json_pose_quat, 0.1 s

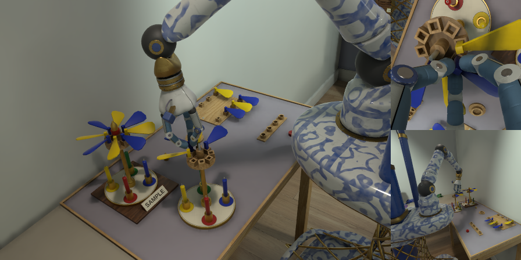R 341 361 221, -19 -3 -98, 97 15 -19, 9, tips 0 -10 146, 12 6 147, -12 6 147. Base. Camera -209 798 761, 62 -52 -59, -69 -71 -10
{"arm": {"position": [0.341, 0.361, 0.221], "rotation": [0.063, -0.648, -0.756, 0.072], "gripper": 0.009, "thumb": [0.000, -0.010, 0.146], "index": [0.012, 0.006, 0.147], "middle": [-0.012, 0.006, 0.147]}, "base": [0.000, 0.000, 0.000]}

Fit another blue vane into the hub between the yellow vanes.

{"arm": {"position": [0.343, 0.361, 0.227], "rotation": [0.062, -0.647, -0.756, 0.072], "gripper": 0.017, "thumb": [0.000, -0.014, 0.146], "index": [0.016, 0.008, 0.147], "middle": [-0.015, 0.008, 0.147]}}
